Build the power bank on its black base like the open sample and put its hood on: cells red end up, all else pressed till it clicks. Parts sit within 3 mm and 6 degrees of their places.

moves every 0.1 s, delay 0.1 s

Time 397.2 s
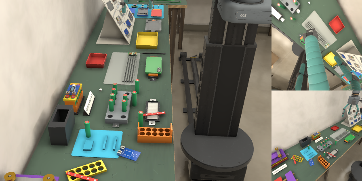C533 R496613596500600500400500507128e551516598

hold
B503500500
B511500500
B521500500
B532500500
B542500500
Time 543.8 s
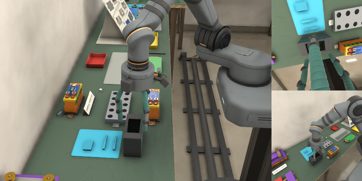C533 R498662465498600503451497587092e537556495

R453505522509485501460
R452505522509485503460
R453504522508485503460
R452504522508485503460e477517497
R451505522508485504460e478519498
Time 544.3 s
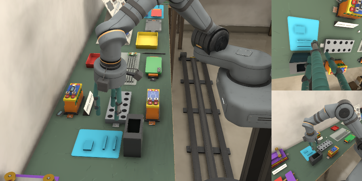C533 R473663477492598516429483569055e524563492

R452505522509485504460
R452504522509485503500
R451505521508485503500
R451505521508485504500
R452504521508485504500
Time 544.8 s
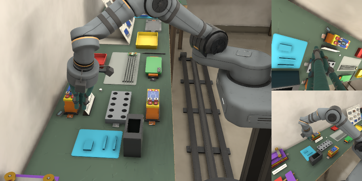C533 R447665489482595527414471543010e510573490

R454504520508486503500
R463508517506489503500
R477515511504493502500
R488518509
R492519509
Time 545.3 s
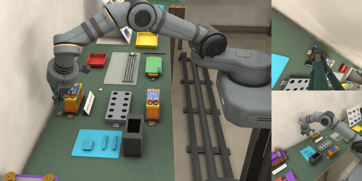C533 R427669498473590533409465520003e500584490

R492518512
R493517512500499501500
R494514511
R495511508
R497507505
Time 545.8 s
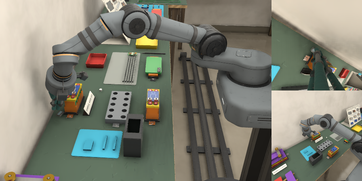C533 R423679504471590534409464518003e497590493

R499503502
hold
R500500500
hold
R500503501
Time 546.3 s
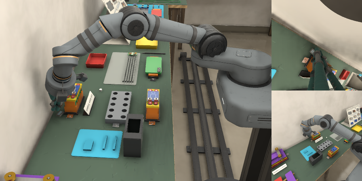C533 R422681506471590534409463518003e496592494

R499506503
R499508504
R499509504
R499508502
R499507501
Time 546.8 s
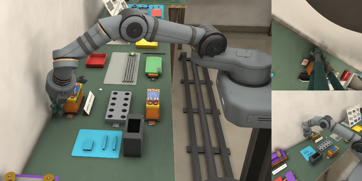C533 R421685507471590534409464518003e495594494

R500505500
R500503500
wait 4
R500503497
R499503494
R499503491
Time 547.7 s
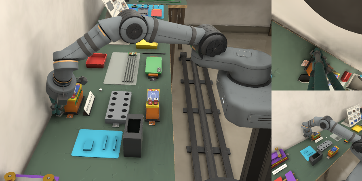C533 R421685507471589534409463518003e495595494

R499503490
R500503489
R501503488
R502503488
R504503487
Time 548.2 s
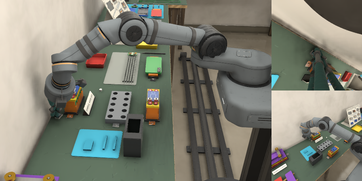C533 R421685503471589534409463518003e495595491

R506503486
R507503486
R508503487e504501495
R510503488
R512503489
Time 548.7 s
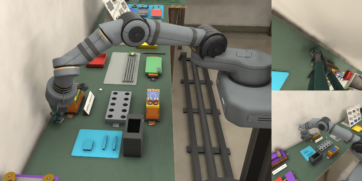C533 R424685496470589534409463518003e496595488

R513503489
R513503490
R513503491
R513503491
R513503491
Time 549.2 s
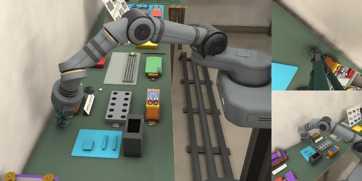C533 R430685491470589534409463518003e500592486

R512503491
R510503493
R506503496
hold
hold
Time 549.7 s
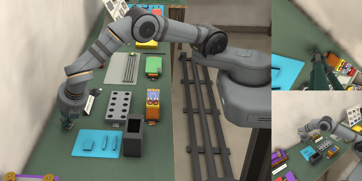C533 R434685488470589534409463518003e503589484

R501497499
R500491499499501499500
R499489500496505498500
R500492500493510497500
R501496499491513496500
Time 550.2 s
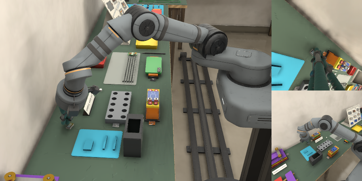C533 R434682487473591532409465522003e502588485

R501497499490514496530
R502496500490515496500
R502496501490515496500
R502496502490514496500
R503497502489514496500
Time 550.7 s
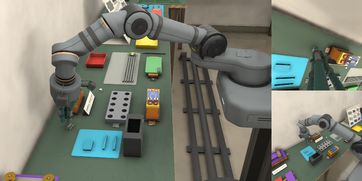C533 R435680488488598519418480554019e497589490

R503498503489515495500
R502499503490514495500
R502500502491512496500
R502501501493510497500
R501506502496506499500
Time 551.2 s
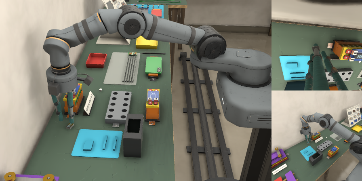C533 R436679489499600503432497574033e494591496

R501510502499502500500
R501507501
R500502500
R500500500
hold
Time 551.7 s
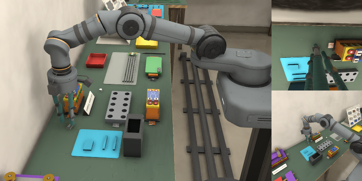C533 R437682489500600500437500577033e494593498

R500501500
R500505500
R501509500
R501510500
R500510500
R500508500
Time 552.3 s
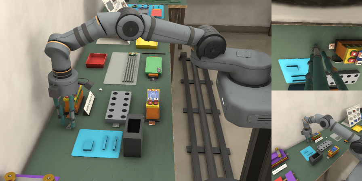C533 R437685489500600500436500577033e493594498

R500506500500500500467
hold
R500501500
hold
hold
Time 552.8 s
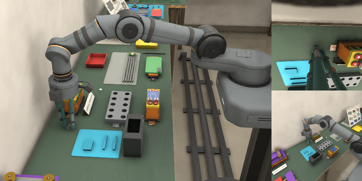C533 R437688489500600500436500577023e493595498

hold
hold
hold
R500499500
R501493501500499500500
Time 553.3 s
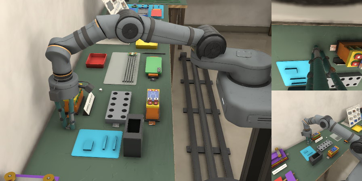C533 R437688489500600500436500577022e493595498

R505486502500498500500
R520483506500497500500
R537484510500496499500e527464517
R546484514499496499500
R548484515499496499500
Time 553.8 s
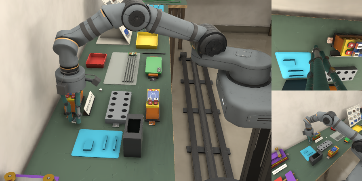C533 R446681492499600500433499574022e500584502

R548485513500495499500
R547485512500495498500
R547485513500495498500
R547485514500495498500
R547485514500496498500
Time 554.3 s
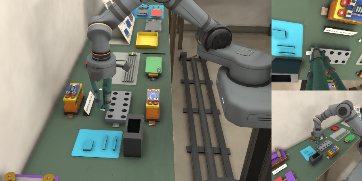C533 R472672499499600500427499568022e520565511

R548485514500496499500
R548485514500495499500
R547485513500495498500
R546485513500495498500
R544488513500496498500
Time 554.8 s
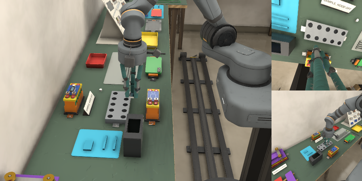C533 R498664507499600499421499561022e542552520

R537497511500497499500
R527508508500497499500
R515513504
R505512501
hold
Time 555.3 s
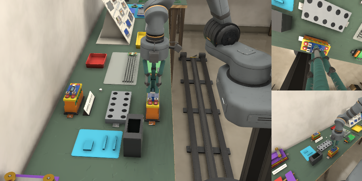C533 R516665512500600499417500556022e554548524

R499502500
hold
hold
R500501499
R500503498501500500500
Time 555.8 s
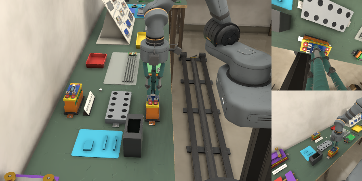C533 R515666512500600499417500556022e554548524

R500505497
R500505497
R500504499
R500503500e500504501
R500504500
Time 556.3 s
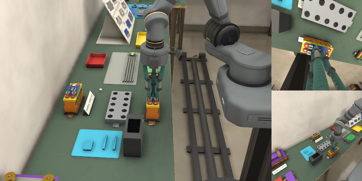C533 R515668511500600500417500556022e552549523

R500506500
R500507500
R500509500
hold
hold
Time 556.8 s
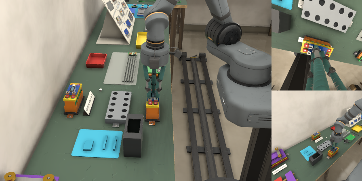C533 R516668511499600500417499556022e552550523

R500506500
R500503500
R500501499
R500499499500500500510
hold
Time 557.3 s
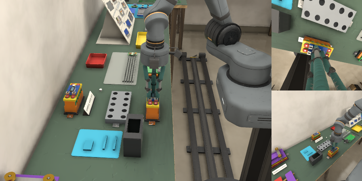C533 R516668511500600500417500556022e552550523

hold
hold
R500499500
R500492500500501500500
R498485501500505500494
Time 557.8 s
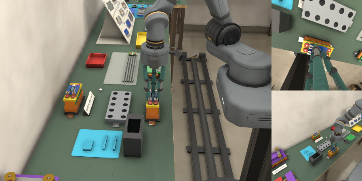C533 R516668511500600500418500557032e553550523

R488485508500514500500
R478489516500522499500
R467499523500525499500
R462509527500525500500
R460514529501525501500
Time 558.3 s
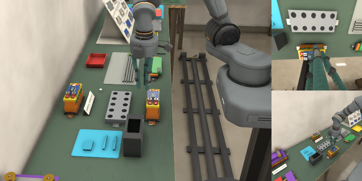C533 R504663519501600500441501581026e550550526

R459513529501525501500
R459513529501524501500
R459513529501525501500
R459513529501525501500
R459513529501525502500
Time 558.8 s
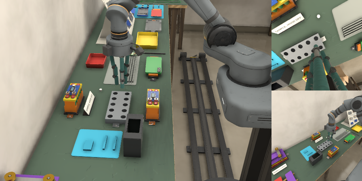C533 R482670535501600500485500599026e531560532

R459514529501525502500
R460514528501523501500
R464514525501521501500
R472514519501517501500
R483513512501510502500
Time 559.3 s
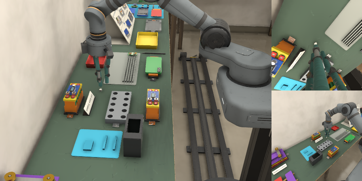C533 R462678550501600500528500596026e513575538

R493511504
R498506500
hold
R500501500
R500500500500500500500
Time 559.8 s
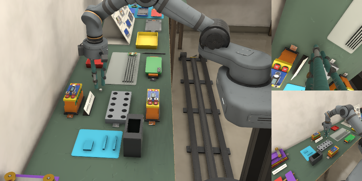C533 R459682552500600500534500594026e510580539

hold
hold
R501505502
R502510504
R502512504
R501511502
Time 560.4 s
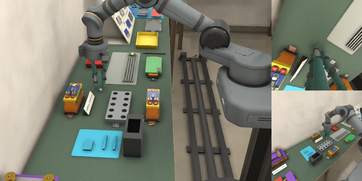C533 R459684553500600500534500594026e509582540

R500508500
R500506499500500500474
hold
R500502500
hold
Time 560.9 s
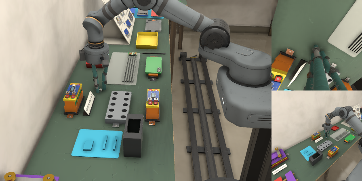C533 R460688553500600500534500594018e508583540

hold
hold
hold
hold
R500499500
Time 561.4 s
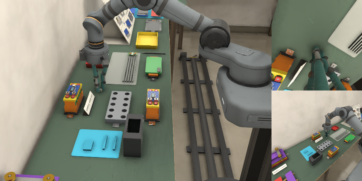C533 R460688553500600500534500594014e508583540

R501493499500502500500
R506485496500504500500
R520482488500507500500e520478496
R535482481500510500500
R543482477500511500500
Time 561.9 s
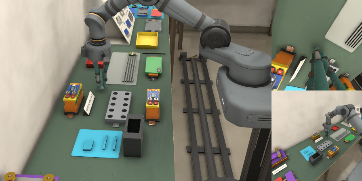C533 R463683550500600500540500592014e513577539

R544483475499512499500
R544484474499512498500
R545484475499512498500
R545483475499512499500
R544483475500512499500
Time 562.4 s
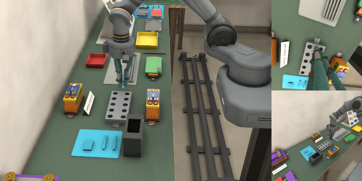C533 R487673537499600501559500581014e532560533

R544484475500512498500
R543485476499512498500
R539487478499511499500
R533491481499510499500
R520500488
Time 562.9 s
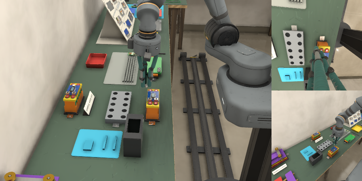C533 R511664524498600500576501565014e553548528

R508508495500502498500
R501507498
hold
hold
hold
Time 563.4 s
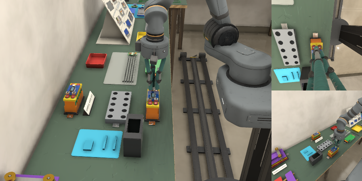C533 R516666520500600500579500561014e555548527

R499502499
R498504498
R498505497500500501500
R499504498
R500504499
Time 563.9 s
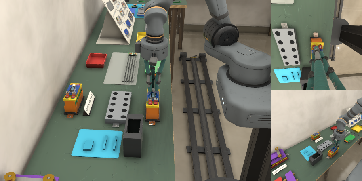C533 R516667520500600500579500561014e554548526

R500504500
R500504500
R500503500
R499503500
hold
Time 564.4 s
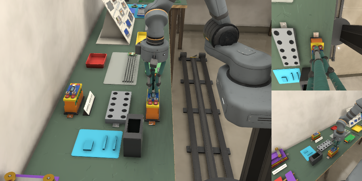C533 R516669519499600500579501561014e552548526

hold
R499501500
R499500500500500500510
hold
hold
hold
